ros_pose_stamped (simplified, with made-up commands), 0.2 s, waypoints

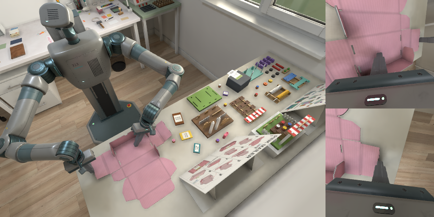R 628 -246 26, 0 -1 -100, -2 -100 1, 0. L 624 27 16, -1 -51 -86, -3 -86 51, 0. Base. Camera 1110 -30 941, -53 28 -80, 54 84 -6
right_pose: {position: {x: 0.6279, y: -0.2460, z: 0.0258}, orientation: {x: 1.000, y: -0.010, z: -0.001, w: 0.007}}
right_gripper: {position: 0.0000}
left_pose: {position: {x: 0.6238, y: 0.0274, z: 0.0155}, orientation: {x: 0.964, y: -0.014, z: -0.001, w: 0.266}}
left_gripper: {position: 0.0000}
base: {forward: 0.0000, left: 0.0000, turn_left: 0.000}

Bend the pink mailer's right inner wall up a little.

right_pose: {position: {x: 0.6302, y: -0.2285, z: 0.0507}, orientation: {x: 1.000, y: -0.009, z: 0.001, w: 0.002}}
left_pose: {position: {x: 0.6225, y: 0.0266, z: -0.0043}, orientation: {x: 0.966, y: -0.013, z: -0.005, w: 0.258}}
left_gripper: {position: 0.0002}
base: {forward: 0.0001, left: 0.0001, turn_left: 0.000}
